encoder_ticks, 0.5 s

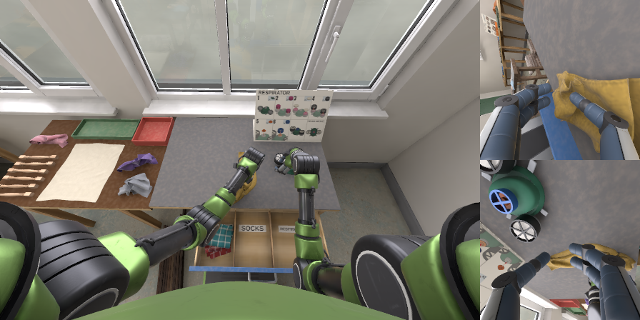R joints 1 -5 121 -1 -64 -153, 529 -195 892, 25 27 -93, -92 37 -14, 29, tips 0 -24 145, 12 22 147, -12 23 147. L joints -33 21 70 -6 -105 158, 430 53 797, -47 66 -58, 34 -47 -81, 28, tips 0 24 145, 12 -21 146, -12 -22 147. Torso joints 609. Base. Head 0 57. Camera 102 -1 1601, 54 0 -84, 0 -100 0
2062,1987,3430,2036,1316,306,29,0,-24,145,12,22,147,-12,23,147,1669,2287,2850,1985,858,3847,28,0,24,145,12,-21,146,-12,-22,147,609,0,0,2048,2049,2699

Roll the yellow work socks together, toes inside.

2062,1987,3430,2036,1315,306,30,0,-24,145,12,22,147,-12,23,147,1672,2279,2875,1984,840,3843,30,0,26,147,12,-22,146,-12,-21,147,609,0,0,2048,2049,2699
